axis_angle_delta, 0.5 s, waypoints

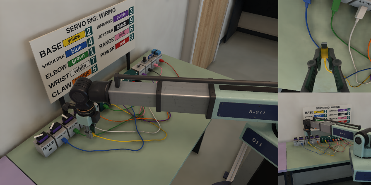R 574 -510 890, 0 0 -100, -81 -58 0, 15. Base. Camera 752 72 1608, -44 -62 -65, -82 58 1

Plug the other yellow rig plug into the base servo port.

position: 12.8 -2.1 -1.2; rotation: -0.02 -0.01 -1.00 13.9; gripper: 0.0
base: 0.0 0.0 0.0
